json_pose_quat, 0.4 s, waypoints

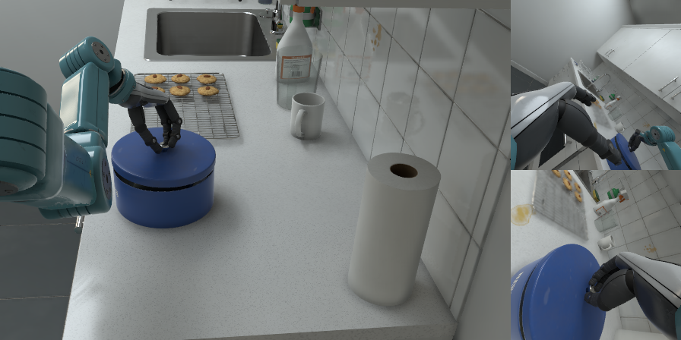R 576 -380 1041, -21 -28 -94, 70 -71 6, 12, tips 16 33 124, 21 62 125, 5 60 125. L 538 113 1136, -2 -100 3, -100 2 3, 96, tips 15 12 123, 21 -106 124, 4 -106 125. Camera -446 -396 1612, 84 -14 -52, -13 -99 5
{"right": {"position": [0.576, -0.380, 1.041], "rotation": [0.094, 0.911, 0.370, -0.154], "gripper": 0.012, "thumb": [0.016, 0.033, 0.124], "index": [0.021, 0.062, 0.125], "middle": [0.005, 0.060, 0.125]}, "left": {"position": [0.538, 0.113, 1.136], "rotation": [0.522, 0.495, -0.488, 0.494], "gripper": 0.096, "thumb": [0.015, 0.012, 0.123], "index": [0.021, -0.106, 0.124], "middle": [0.004, -0.106, 0.125]}}

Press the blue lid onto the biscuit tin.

{"right": {"position": [0.576, -0.380, 1.030], "rotation": [0.105, 0.909, 0.368, -0.164], "gripper": 0.000, "thumb": [0.017, 0.050, 0.118], "index": [0.020, 0.051, 0.121], "middle": [0.005, 0.054, 0.122]}}
